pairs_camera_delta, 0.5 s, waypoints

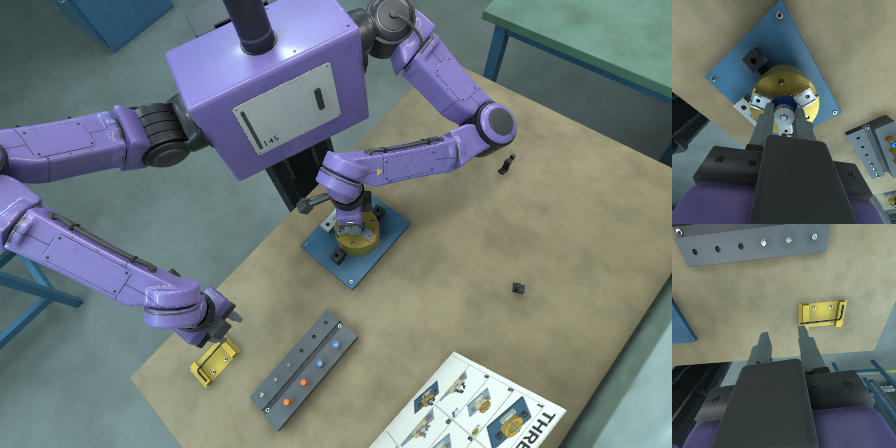R -221 207 796, 15 41 90, -60 76 -25, 40. L 42 -3 889, 15 41 90, 2 91 -42, 29. Base. Camera 898, -15 -41 -90

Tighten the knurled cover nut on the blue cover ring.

R: position x=+0 y=+0 z=+0 rotation rx=+0.3 ry=+0.0 rz=+0.4 | L: position x=+0 y=+0 z=-1 rotation rx=+0.4 ry=+1.2 rz=+2.4 grip=+14 | base forward=+0 left=+0 turn_left=+0.0
